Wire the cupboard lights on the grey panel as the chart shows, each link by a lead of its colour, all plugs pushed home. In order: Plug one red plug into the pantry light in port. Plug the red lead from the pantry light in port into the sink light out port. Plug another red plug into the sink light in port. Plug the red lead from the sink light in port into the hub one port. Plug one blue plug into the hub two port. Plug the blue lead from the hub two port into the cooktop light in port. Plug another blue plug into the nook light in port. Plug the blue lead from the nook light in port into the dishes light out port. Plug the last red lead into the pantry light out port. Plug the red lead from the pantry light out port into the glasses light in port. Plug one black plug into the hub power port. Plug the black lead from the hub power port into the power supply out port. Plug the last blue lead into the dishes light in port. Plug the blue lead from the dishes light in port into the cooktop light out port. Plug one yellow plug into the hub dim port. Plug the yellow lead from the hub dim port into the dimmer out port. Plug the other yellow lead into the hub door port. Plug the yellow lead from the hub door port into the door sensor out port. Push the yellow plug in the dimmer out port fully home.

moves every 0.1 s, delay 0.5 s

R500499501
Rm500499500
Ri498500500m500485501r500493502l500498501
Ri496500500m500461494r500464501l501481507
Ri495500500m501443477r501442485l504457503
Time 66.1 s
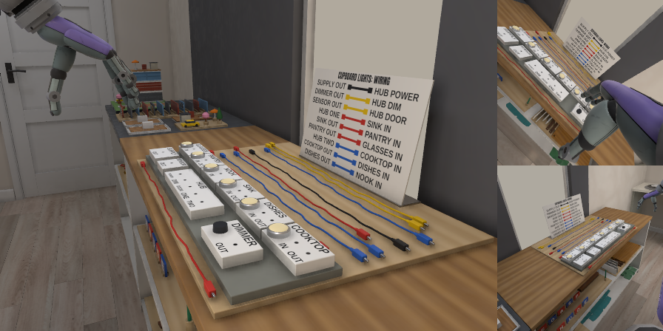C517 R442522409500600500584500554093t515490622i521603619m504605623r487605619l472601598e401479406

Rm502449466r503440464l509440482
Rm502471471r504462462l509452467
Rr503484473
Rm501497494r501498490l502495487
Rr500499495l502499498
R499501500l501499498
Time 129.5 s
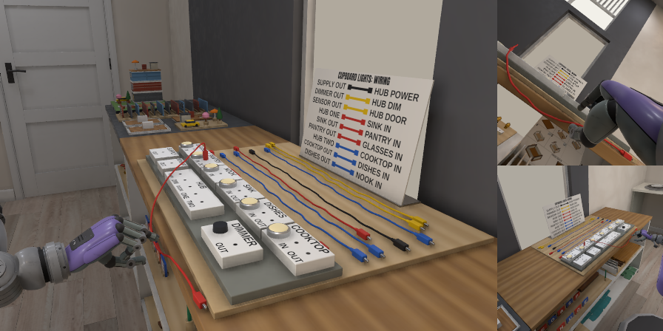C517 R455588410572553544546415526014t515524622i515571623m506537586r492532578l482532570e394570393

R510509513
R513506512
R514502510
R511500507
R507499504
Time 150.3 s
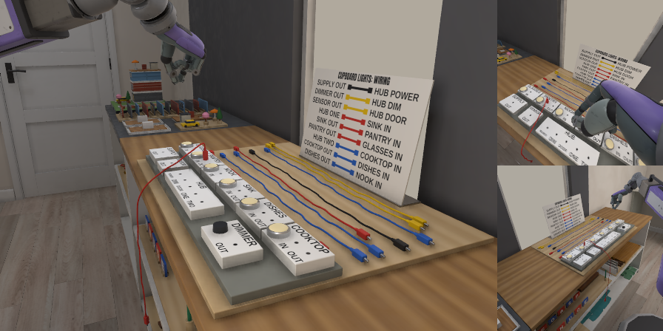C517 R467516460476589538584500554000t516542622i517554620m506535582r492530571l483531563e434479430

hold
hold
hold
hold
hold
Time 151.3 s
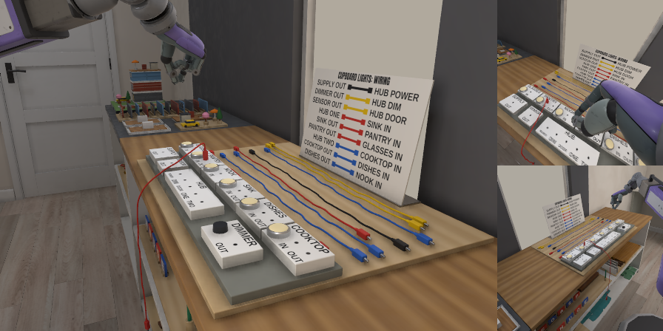C517 R467516460476589538584500554000t516542622i517554620m506535581r492530571l483531563e434479430

hold
hold
hold
hold
hold
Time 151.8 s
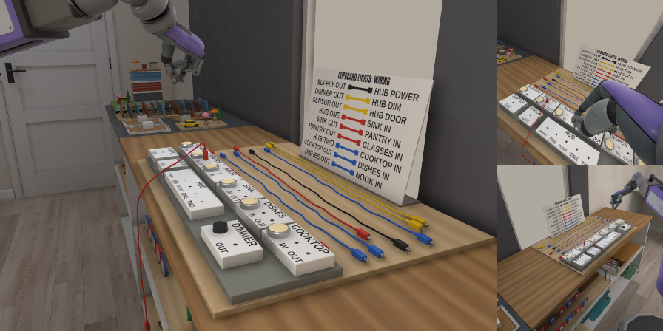C517 R467516460476589538584500553000t516542622i517554620m506535581r492530571l483531563e434479430

hold
hold
hold
hold
hold
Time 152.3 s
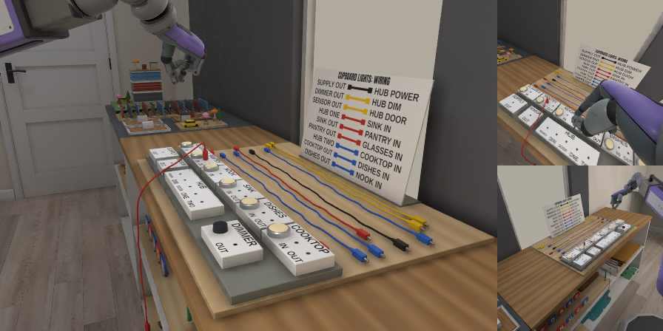C517 R467516460476589538584500554000t516542622i517554620m506535581r492530571l483531563e434479430

hold
hold
hold
hold
hold
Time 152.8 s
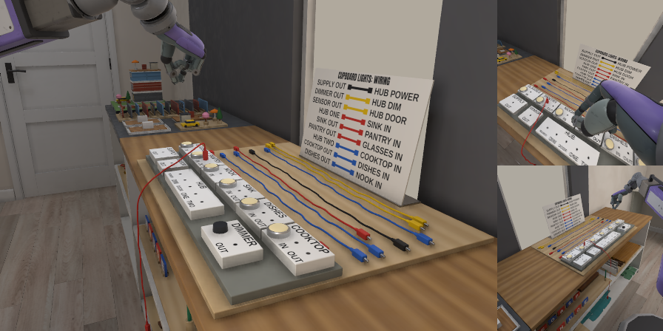C517 R467516460476589538584500554000t516542622i517554620m506535581r492530571l483531563e434479430

hold
hold
hold
hold
B499498500
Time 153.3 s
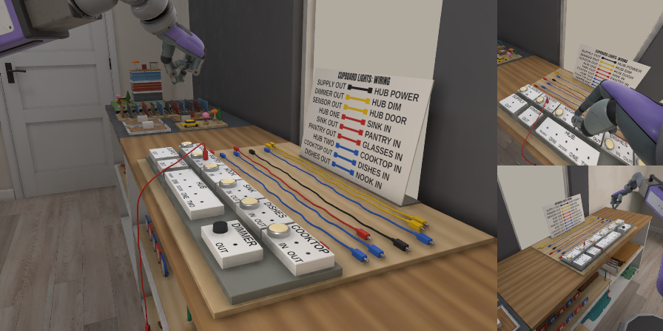C517 R467516460476589538584500554000t516542622i517554620m506535581r492530571l483531563e434479430

B495493500
B489486500
B483478500
B478472499
B474465499
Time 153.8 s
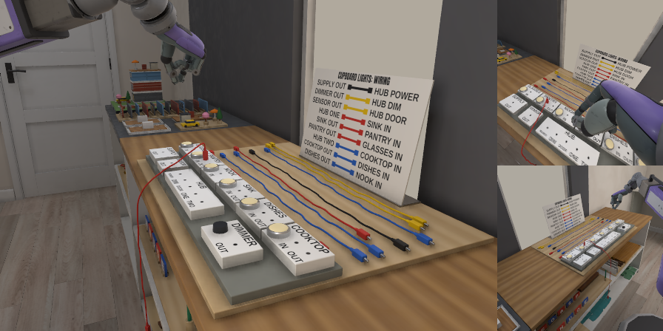C517 R467516460476589538584500553000t516542622i517554620m506535581r492530571l483531563e434479430

B470460499
B466455500
B462452500
B460449499
B459447499
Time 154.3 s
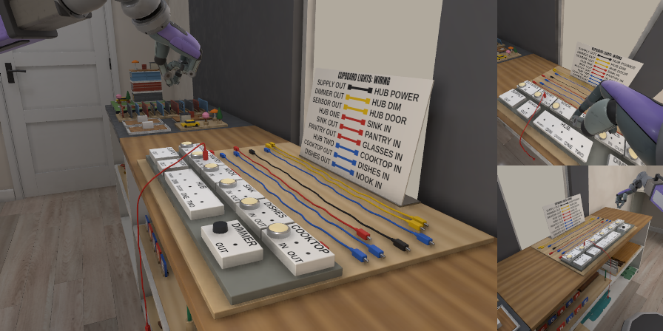C517 R466516445476589538585500553000t516542622i517554620m506535581r492530571l483531563e433479415

B459446499
B459446499
B460448499
B462450500
B464453500
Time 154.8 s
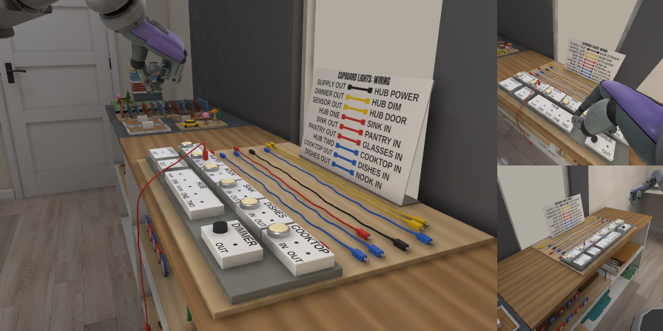C517 R463516413476589538585500553000t516542622i517554620m506535581r492530571l483531563e430479383

B468459499
B472464499
B477469499
B481475500
B487483500
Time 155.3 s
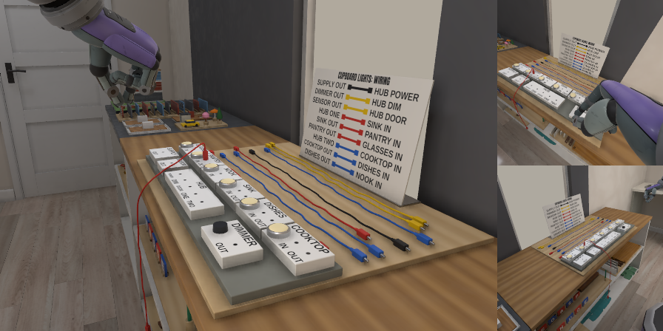C517 R460516379476589538585500553000t516542622i517554620m506535581r492530571l483531563e427479350

B493491500
hold
hold
hold
hold
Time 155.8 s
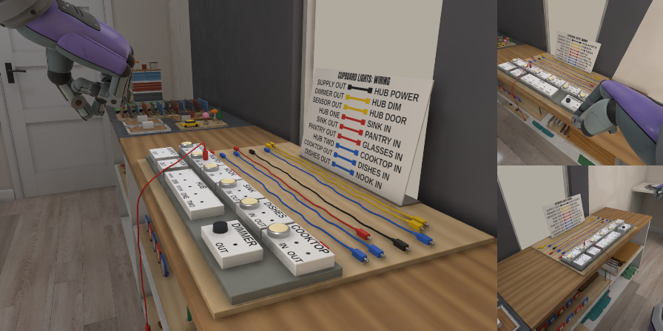C517 R458516360476589539585500553000t516542622i517554620m506535581r492530571l483531563e425479331

R500494502
R500490507498499499500t498500499i500501500m500499499r500500501l500501502
R499490522494497496500t498491500i499509502m500500502r500501503l500500504
R498495538490495493500t498485500i498514503m500501503r499502504l500500505
R497497551488494491500t498486500i498513502r500501503l500500505
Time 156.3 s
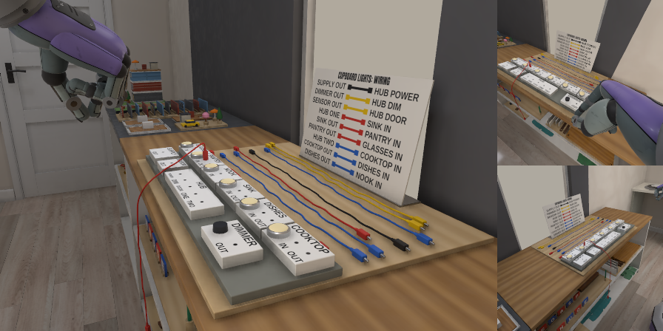C517 R458516360476589538585500553000t516542622i517554620m506535581r492530571l483531563e425479330

R495498556487494490500t500491500m500501504r500501503l500501502
R493499558487494490500t501496500r500500502l500501502
R491499557488494490500l500501502
R490499557489495490500l500501502
R488499557489495489500
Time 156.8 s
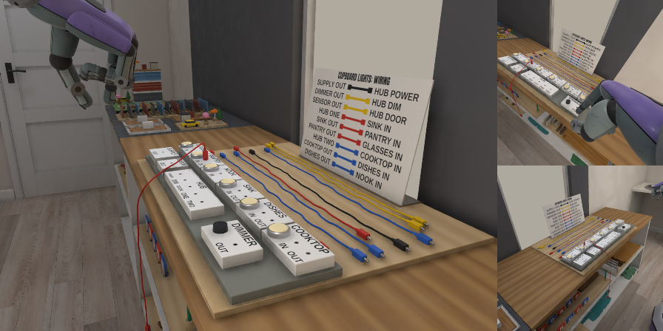C517 R459513373481595526582500558007t514529622i515567623m506536584r491531576l482531568e423474345

R485499557489494489500
R483499556490494489500
R482499556490494490500
R481500556490494489500
R480500554490494489500
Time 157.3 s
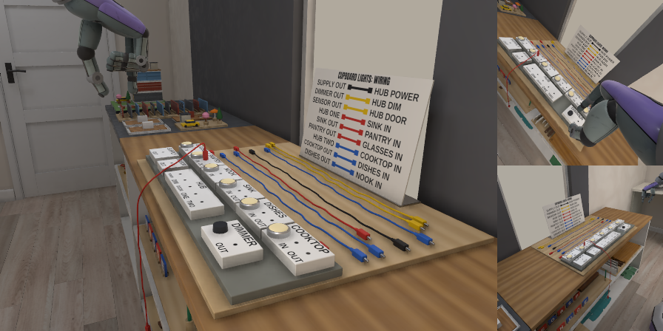C517 R455513402497600503576501565012t515525622i515569623m506536587r491531578l482532570e415471376

R478500554491494489500
R477500554491494489500
R477500553491494489500
R476501553491494488500
R475503552492494488500
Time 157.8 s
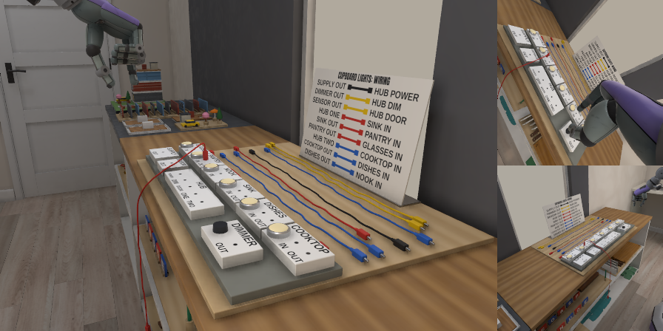C517 R447513429516597484569501573012t515525622i515569623m506536587r491531578l482532570e401472404

R474508550492494488500
R474513549492494488500
R474519546492494488500
R473524544492494487500
R474530540493494487500
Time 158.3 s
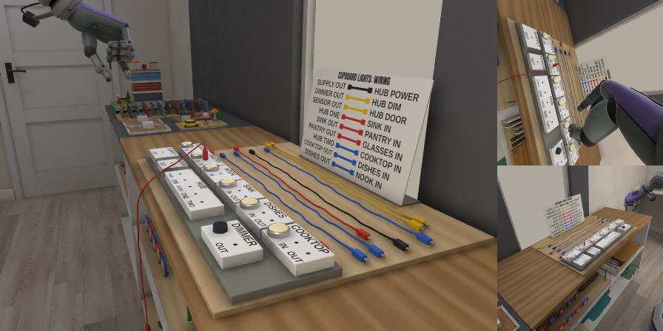C517 R436514457537588471561500579012t515525622i515569623m506536587r491531578l482532570e386475430

R476536536493494488500
R479543532494495489500
R480548528495495490500
R483551523496496492500
R486554518496496493500
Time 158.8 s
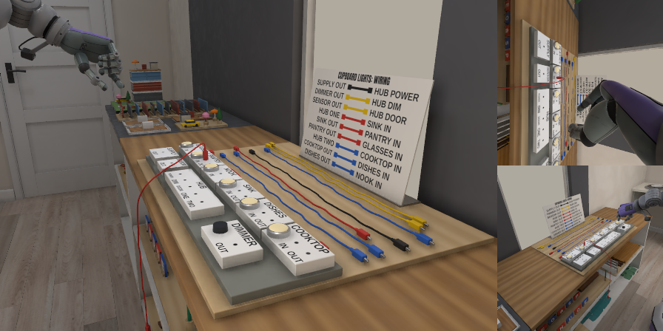C517 R424524480559572463553500585012t515525622i515569623m506536587r491531578l482532570e370488451

R490558513497497495500
R494560507498498497500
R497562503500499499500
R499563500
R499563499
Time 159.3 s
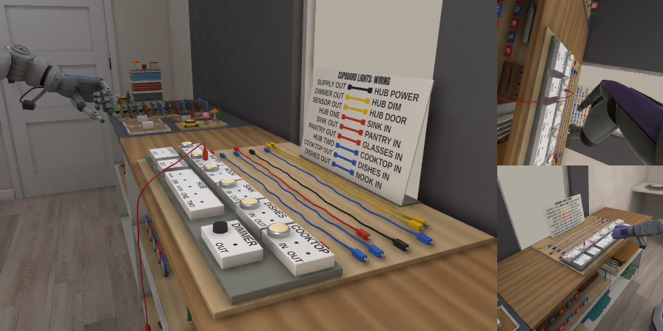C517 R415548494573557462547500588012t515525622i515569623m506536587r491531578l482532570e359514464

R500564499
R500564499
R500563499
R500561499
R500560499
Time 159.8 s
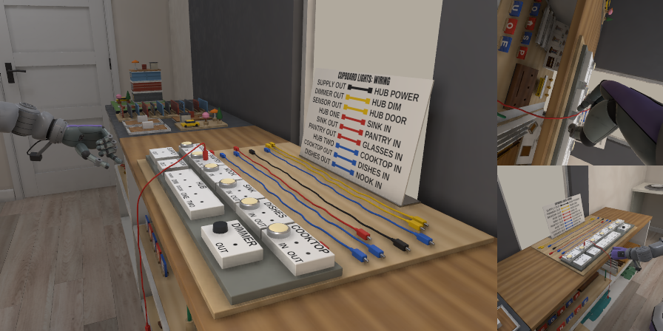C517 R413579497575554462545500589012t515525622i515569623m506536587r491531578l482532570e357541467

R500553499
R500543499
R500527499
R500514499
R500504499
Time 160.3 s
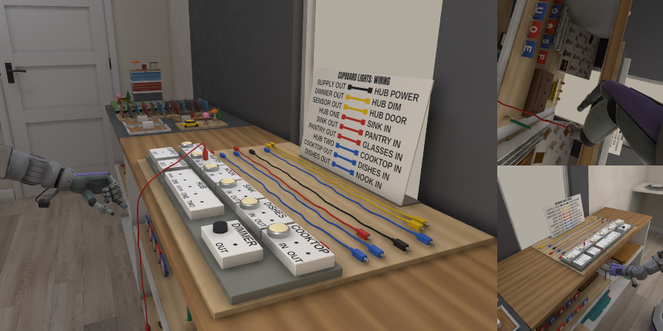C517 R413611497575554462545500589012t515525622i515569623m506536587r491531578l482532570e358569469

hold
R500499499
hold
hold
hold
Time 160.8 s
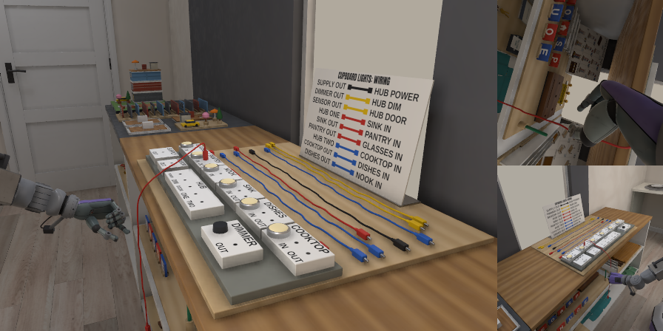C517 R413625497575554462545500589012t515525622i515569623m506536587r491531578l482532570e358581470

hold
R500499498
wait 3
R500500499
R500503499e500504500
R500508499e500509500
R500513500e500515501
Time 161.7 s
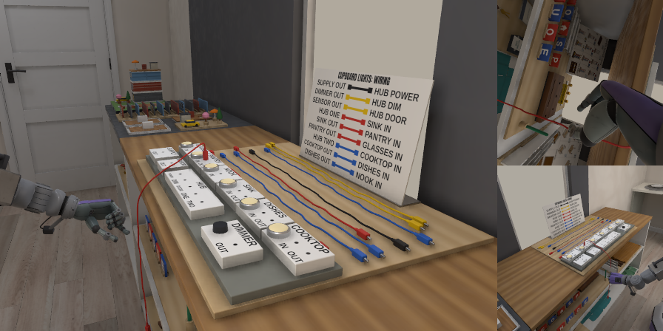C517 R413625496575555462545500589012t515525622i515569623m506536587r491531578l482532570e358580469

R500518500e500519501
R500523499e500524500
R500526499e500527500
R500528499e500529501
R500527499e500527501
R500526499e499527500
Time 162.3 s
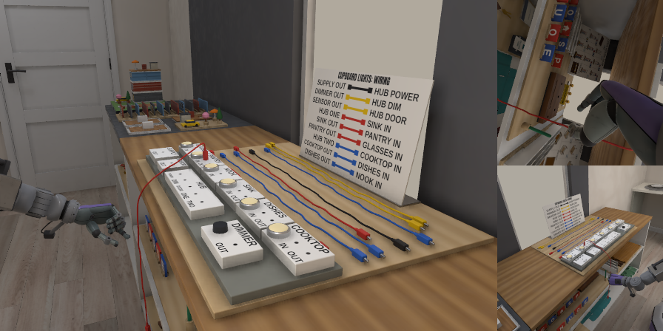C517 R413631496575555462545500589012t515525622i515569623m506536587r491531578l482532570e358586469

R500522499e500523500
R500521499e500522500
R500522499e500523500
R500523500e500524501
R500523500e500524501
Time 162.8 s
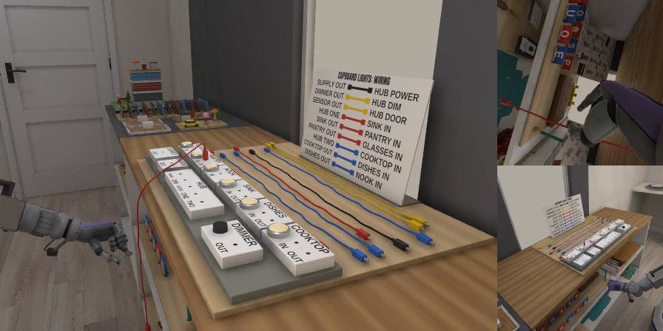C517 R413644496575554462545500589012t515525622i515569623m506536587r491531578l482532570e358600469

R500523499e500524500
R500525499e500526500
R500525499e500526500
R500523500e500525500
R500523499e500524500
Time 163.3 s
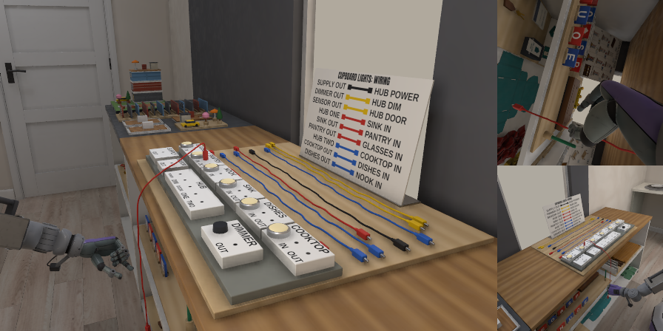C517 R413656496575555462545500589012t515525622i515569623m506536587r491531578l482532570e358612469

R500524499e500525500
R500524499e500525500
R501523500e500524501
R500522500e500523501
R500523499e500524500
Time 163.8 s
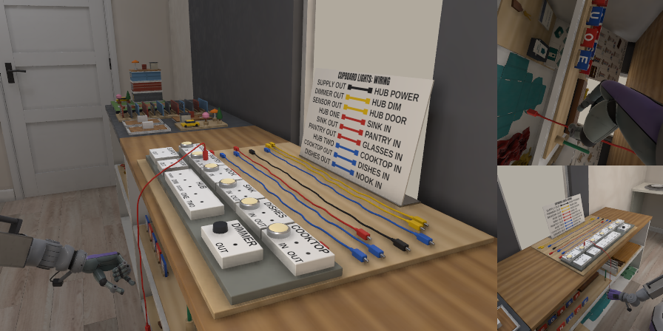C517 R413669496575555462545500589012t515525622i515569623m506536587r491531578l482532570e358624469

R500522499e500523500
R500518499e500520500
R500512500e500514500
R500507500
hold
